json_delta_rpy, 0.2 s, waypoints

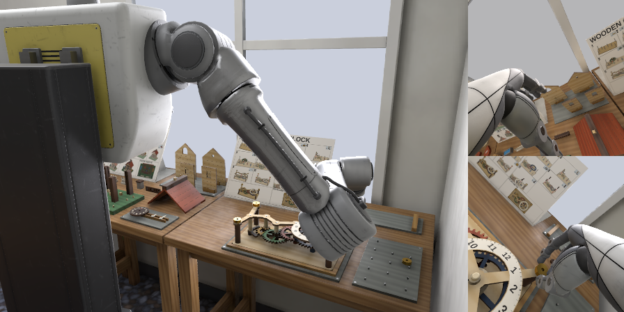R 487 -498 96, 6 0 -100, 99 9 6, 10, tips 16 35 133, 28 70 136, 3 53 129, -11 46 60. L 649 201 370, 0 0 -100, -100 0 0, 104, tips 9 10 133, 25 -112 135, 6 -113 135, -11 -113 131. Base. Camera -565 -525 607, 90 32 -29, 33 -94 -2

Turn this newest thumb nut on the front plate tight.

{"right": {"position": {"x": 1.0, "y": 1.1, "z": -0.1}, "rotation": {"roll": 0.1, "pitch": -0.1, "yaw": 0.0}, "grip": 0.22, "thumb": {"thumb_x": -1.0, "thumb_y": -6.0, "thumb_z": 0.0}, "index": {"index_x": -1.0, "index_y": 6.0, "index_z": -1.0}, "middle": {"middle_x": -1.0, "middle_y": 17.0, "middle_z": 4.0}, "ring": {"ring_x": 0.0, "ring_y": -2.0, "ring_z": 5.0}}, "left": {"position": {"x": 0.0, "y": 0.2, "z": 0.0}, "rotation": {"roll": -0.1, "pitch": 0.0, "yaw": 0.0}}, "base": {"forward": -0.1, "left": -0.1, "turn_left": 0.0}}
